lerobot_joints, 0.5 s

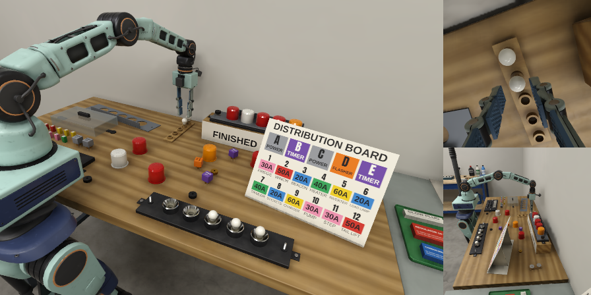R joints 3 68 -6 42 6 71 -4, 712 -63 87, -1 0 -100, -7 -100 0, 38. Torso joints 435. Base. Camera -302 -611 558, 82 29 -49, 37 -93 8
{"j1.pos": 3.1, "j2.pos": 68.1, "j3.pos": -6.1, "j4.pos": 41.7, "j5.pos": 5.8, "j6.pos": 70.9, "j7.pos": -3.5, "grip.pos": 27, "t1.pos": 435.3, "forward.pos": 0.0, "left.pos": 0.0, "turn_left.pos": 0.0}

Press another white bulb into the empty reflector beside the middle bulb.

{"j1.pos": 3.3, "j2.pos": 70.6, "j3.pos": -5.9, "j4.pos": 42.2, "j5.pos": 5.9, "j6.pos": 67.9, "j7.pos": -3.7, "grip.pos": 27, "t1.pos": 435.4, "forward.pos": 0.0, "left.pos": -0.1, "turn_left.pos": 0.0}
